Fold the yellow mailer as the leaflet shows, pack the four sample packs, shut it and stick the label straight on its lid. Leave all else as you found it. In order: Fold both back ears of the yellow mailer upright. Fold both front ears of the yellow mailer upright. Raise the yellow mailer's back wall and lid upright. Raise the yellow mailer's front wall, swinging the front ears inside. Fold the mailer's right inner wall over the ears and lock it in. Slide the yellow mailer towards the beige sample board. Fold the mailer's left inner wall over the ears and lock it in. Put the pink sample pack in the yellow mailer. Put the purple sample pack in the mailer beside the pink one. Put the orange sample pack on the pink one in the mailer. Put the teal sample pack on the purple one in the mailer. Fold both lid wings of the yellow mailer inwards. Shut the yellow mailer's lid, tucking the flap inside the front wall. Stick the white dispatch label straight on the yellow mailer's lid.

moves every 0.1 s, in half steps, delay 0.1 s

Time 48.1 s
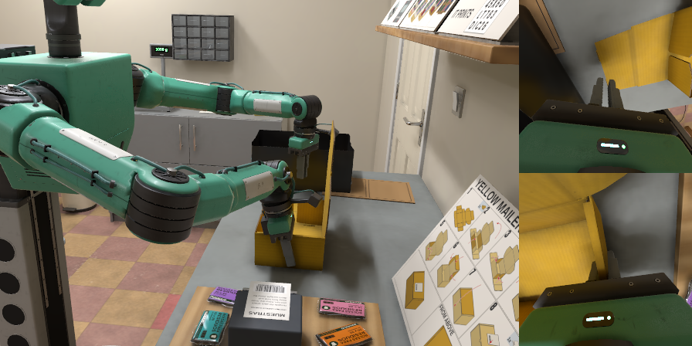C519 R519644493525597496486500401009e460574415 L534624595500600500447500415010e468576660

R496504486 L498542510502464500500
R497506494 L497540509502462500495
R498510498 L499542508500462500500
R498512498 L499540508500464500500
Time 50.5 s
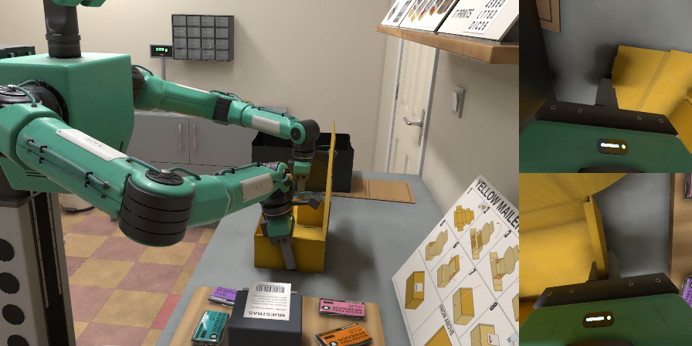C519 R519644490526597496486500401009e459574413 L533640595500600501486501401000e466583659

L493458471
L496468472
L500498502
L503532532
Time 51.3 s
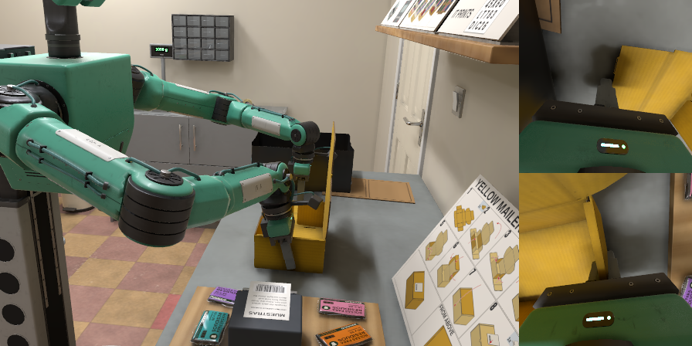C519 R519644490526597496486500401009e459574413 L533644596500600500485500401000e466584660

L498488486498500498500
L496474488492500499500
L495462483482500503500
L494458475474500504500
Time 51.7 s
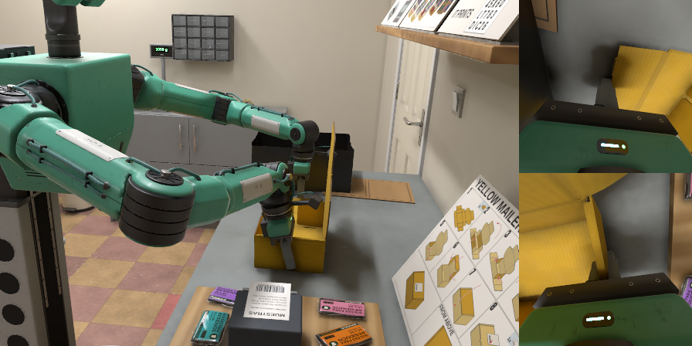C519 R519644490526597496486499401009e459574413 L533641595500600496486496401000e465583660

L494454462472500504500
L493452453474500504500
L491448445478502503500
L491446443480502503500
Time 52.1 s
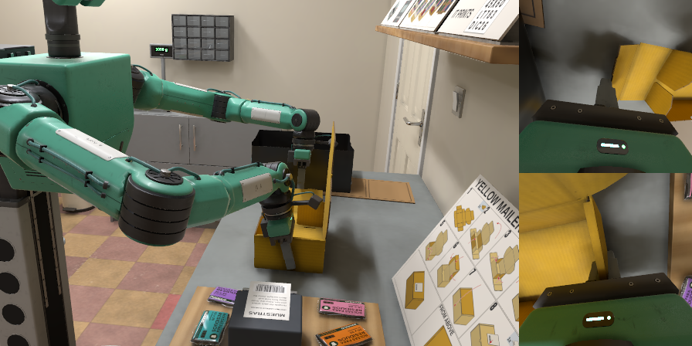C519 R519644490526597496486499401009e459574413 L532631588497597478487478403000e464582662

L491442441478500503500
L490440437476500504514e514494488
L489444429474500504500
L488452423472500504539
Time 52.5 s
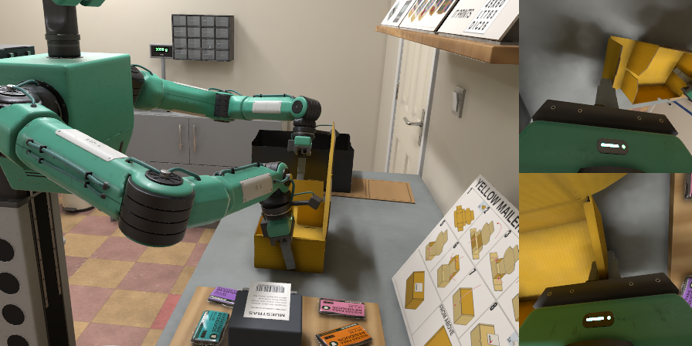C519 R519644490526597496486500401009e459574413 L530619576494593463487463408008e466582660

L488474421470500503500
L488494423470500503530
L489516429474500504500
L490528437482500503514
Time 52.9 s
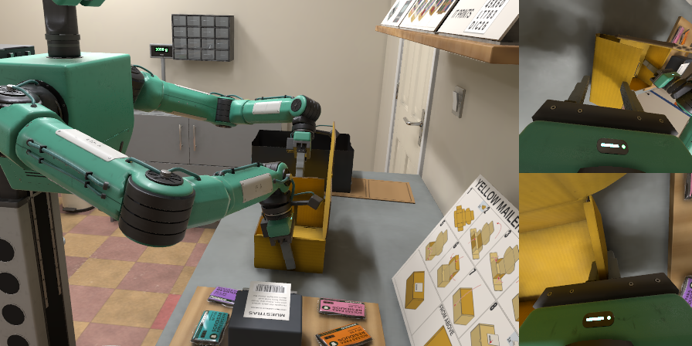C519 R519644490526597496486500401009e459574413 L528615559492583444488444418065e468585656

L489536443496500499500
L490538449509498493500
L492540461522498486500
L494538475530496483490
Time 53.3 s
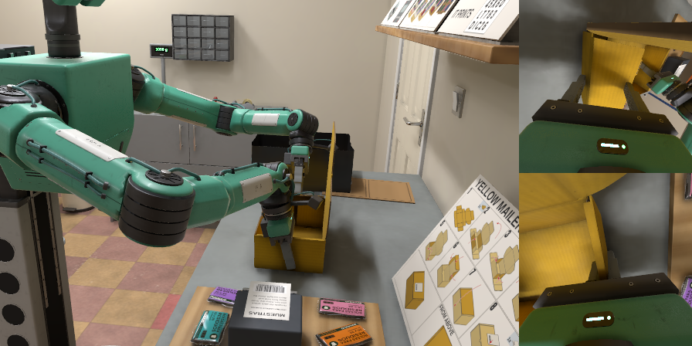C519 R519644490526597496486500401009e459574413 L526623548495583444487444418074e470591650

L496534486532496483500e524488474
L497534496532496483484e523486476
L501532504532496483500
L499532506532496483490
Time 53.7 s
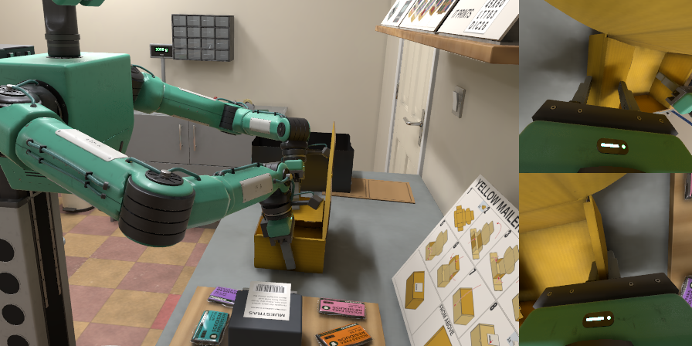C519 R519644490526597496486500401009e459574413 L526630546508593465484466407050e475589646

L502530510532496483482
L502530512530496483473
L508534515528496484500
L514540512522498486500
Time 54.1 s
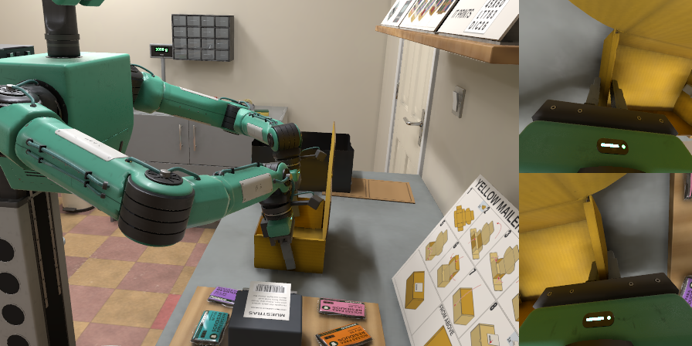C519 R519644490526597496486500401009e459574413 L527635549521597488485491402017e478587641

L513538508515498494497
L507524507
L501508506
hold
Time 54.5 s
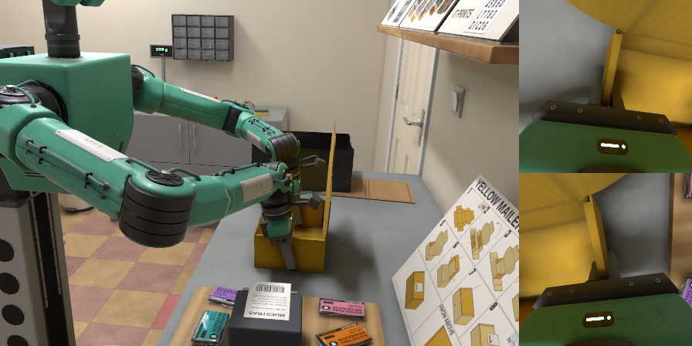C519 R519644490526597496486500401009e459574413 L529640550526597497486500401013e480589638

hold
L501502504500500500487
hold
hold
